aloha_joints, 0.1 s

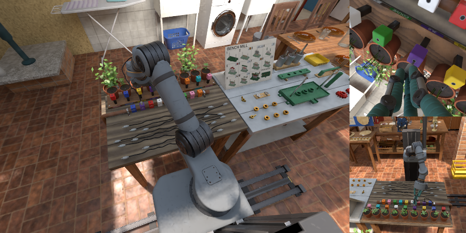R joints -6 -14 45 92 -69 32 -3, 769 85 142, 56 -23 -80, -73 32 -60, 10. Torso joints 765. Base. Head -17 54. Camera 10 147 790, 56 -17 -81, -29 -96 0
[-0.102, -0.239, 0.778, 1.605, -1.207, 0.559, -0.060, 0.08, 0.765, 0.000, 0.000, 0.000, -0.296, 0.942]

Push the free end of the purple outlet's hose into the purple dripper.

[-0.099, -0.240, 0.798, 1.596, -1.222, 0.549, -0.036, 0.00, 0.765, 0.000, 0.000, 0.000, -0.295, 0.942]
